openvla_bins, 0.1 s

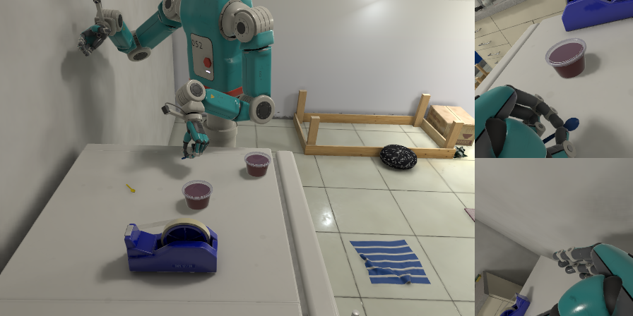R -353 -298 915, 53 40 -75, -79 56 -26, 63, tips 10 -8 81, 14 69 82, 3 70 83, -8 70 80, -19 69 68. L -121 0 901, -38 91 18, -71 -41 57, 0, tips 12 -23 72, 13 -33 72, 5 -29 45, -6 -27 40, -15 -26 36. Camera 1371, 4 -85 -53

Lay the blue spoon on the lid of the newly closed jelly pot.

128 128 128 128 128 128 255 128 128 128 128 128 128 128 128 128 128 128 128 128 128 128 134 131 111 128 128 128 0 128 128 128 128 128 128 128 128 128 128 128 128 128 128 128
